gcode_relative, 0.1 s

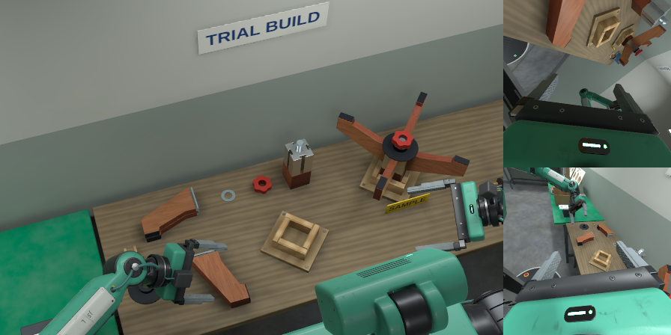R 358 -249 1147, 34 87 -36, 92 -24 31, 110. L 458 150 975, -4 -87 -49, 54 -43 72, 110. Base. Camera -244 327 2368, 55 -20 -81, -32 -95 2

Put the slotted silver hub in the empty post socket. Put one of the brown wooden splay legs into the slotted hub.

T1 G91 G1 X1.1 Y0.1 Z-0.7 A0.0 B0.0 C0.0 S88.0
T2 G91 G1 X-0.3 Y0.0 Z-0.4 A0.5 B-0.5 C0.0 S80.0
